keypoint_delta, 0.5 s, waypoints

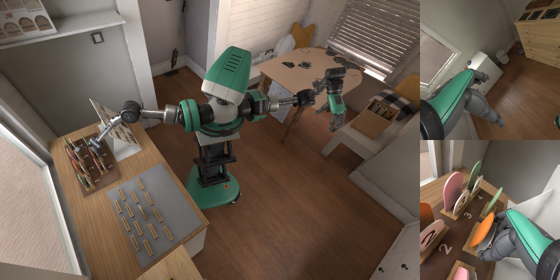R -707 1185 777, -10 99 -8, -59 1 81, 49, tips 15 3 124, 15 90 126, 6 45 66, -10 41 59, -21 40 54. L 599 676 665, 0 100 0, -29 0 96, 96, tips 15 12 123, 21 -106 124, 4 -106 125, -13 -107 122, -28 -104 102. Base. Camera 1268, 5 79 61, 100 -6 0

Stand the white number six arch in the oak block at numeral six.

R500504500491499512509499488t500506500i500494500m500500500r500500500l501500501 L500500500 B500500500
